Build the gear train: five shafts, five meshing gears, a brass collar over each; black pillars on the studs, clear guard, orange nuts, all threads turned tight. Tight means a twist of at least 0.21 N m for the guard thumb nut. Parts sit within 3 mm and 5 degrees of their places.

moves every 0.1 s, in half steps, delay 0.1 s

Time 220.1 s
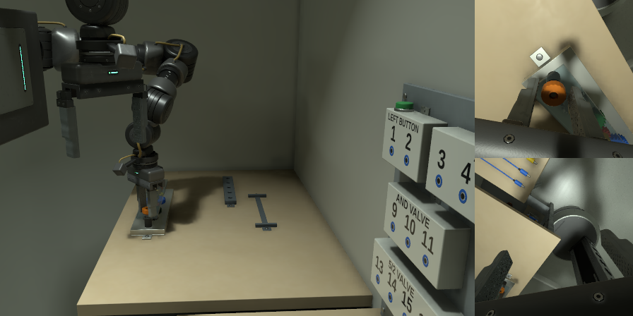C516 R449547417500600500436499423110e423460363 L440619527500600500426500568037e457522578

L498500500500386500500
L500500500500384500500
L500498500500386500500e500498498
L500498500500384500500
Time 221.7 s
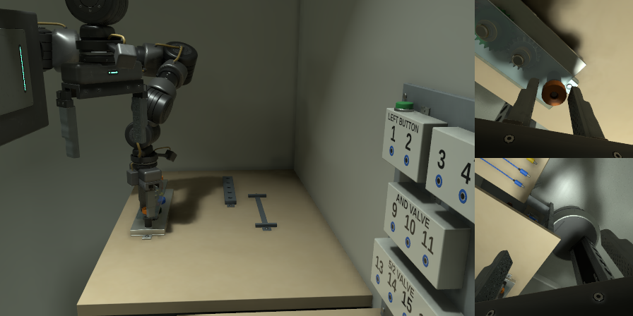C516 R449547417500600500436500423110e423460363 L440619526500600500557500418037e457524579

L500500498500500500463
hold
hold
hold
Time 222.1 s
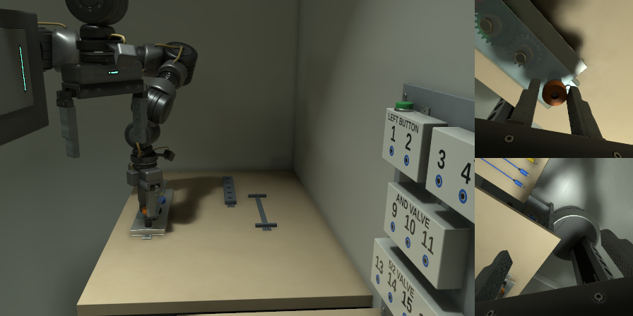C516 R449547417500600500436500423110e423460363 L440619526500600500560499420028e457524579

hold
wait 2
L500500502502544500500
L500500502502588500500e503494497
L500500502500618500500
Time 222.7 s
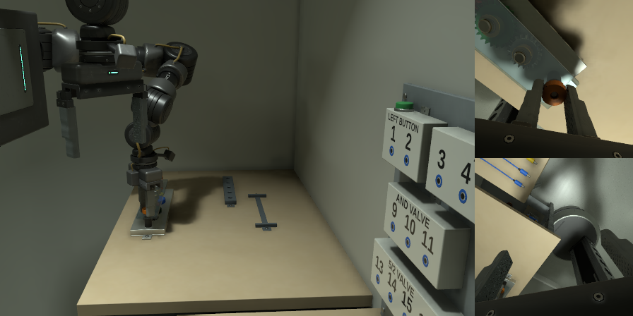C516 R449547417500600500436500423110e423460363 L440619526500600500554500416027e457524579

L500500500500622500500
L500500500500622500500e502494499
L500500500500622500500
L500500500500622500500
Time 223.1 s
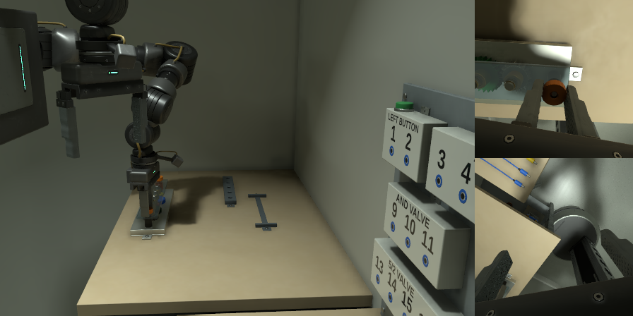C516 R449547417500600500436500423110e423460363 L440619526500600500479500402027e457523578

L500500500500622500500
L500500498500622500500
L500500498500624500500e503494497
L499500498500622500500
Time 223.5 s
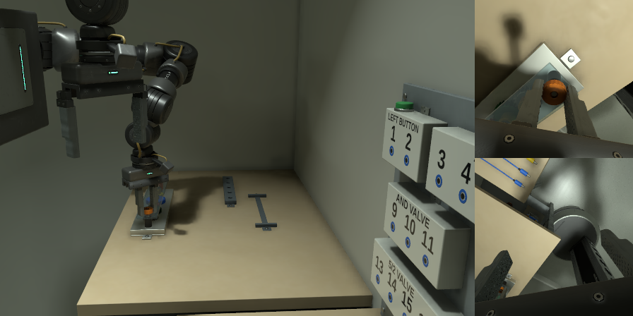C516 R449547417500600500436499423110e423460363 L440619527500600500415500447026e457523578

L499500498500616500500
L499500498500580500500
hold
hold
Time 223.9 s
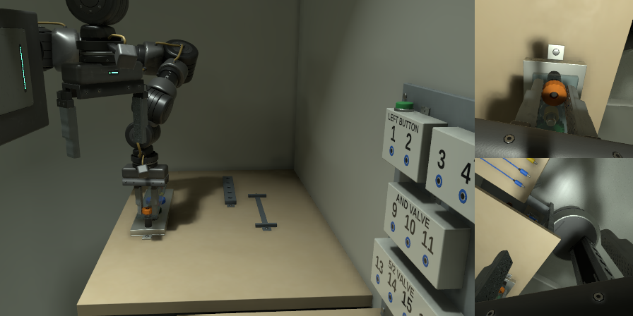C516 R449547417500600500436499423110e423460363 L440619526500600500401500514027e457523578

hold
hold
L498500500500522500500
L498500500500544500500
